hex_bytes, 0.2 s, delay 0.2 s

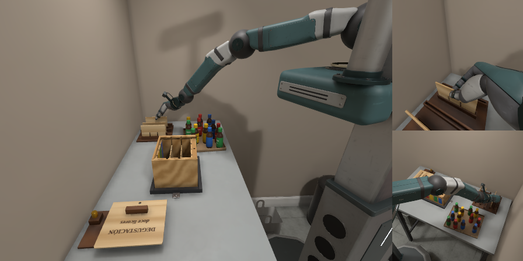R -223 371 987, -67 73 -14, -21 0 98, 0, tips 16 38 125, 16 55 126, 6 44 74. Base. Camera 1254, 0 42 91, 100 1 0

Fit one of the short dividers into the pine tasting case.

8AE80473F800800800FF98008008007F980C8058008007F3800800800
